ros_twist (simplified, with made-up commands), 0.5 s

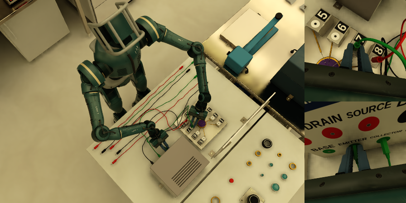R 581 -139 55, 75 1 -67, 1 -100 -1, 12. L 588 87 66, 24 -62 -74, -93 -36 0, 12. Base. Camera 785 -448 1783, -27 25 -93, 69 72 -1

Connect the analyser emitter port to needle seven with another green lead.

right_twist: {linear: {x: -0.003, y: 0.001, z: 0.000}, angular: {x: 0.00, y: 0.01, z: 0.00}}
right_gripper: {position: 0.027}
left_twist: {linear: {x: 0.000, y: 0.001, z: 0.002}, angular: {x: 0.00, y: 0.00, z: 0.00}}
left_gripper: {position: 0.027}
cmd_vel: {linear: {x: 0.000, y: 0.000}, angular: {z: 0.000}}
